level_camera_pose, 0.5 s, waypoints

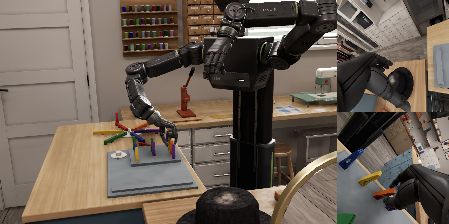R -6 487 1403, 16 96 -22, 98 -12 16, 12, tips 12 22 104, 13 56 106, 5 37 62, -8 33 55, -18 33 50. L 144 162 1120, 0 100 0, 63 0 77, 81, tips 13 10 103, 18 -89 104, 3 -90 105, -11 -90 102, -24 -88 86. Base. Camera 557, -1 24 97, 100 4 0
R499622601516596478598488516012t500500500i500500500m500500500r500500500l500500500 L536540530500600500563500577081t500500500i500500500m500500500r500500500l500500500 B500500500

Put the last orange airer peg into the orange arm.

R499624600516596477598488516007t500504500i500496500m501499500 L536541530 B500500499
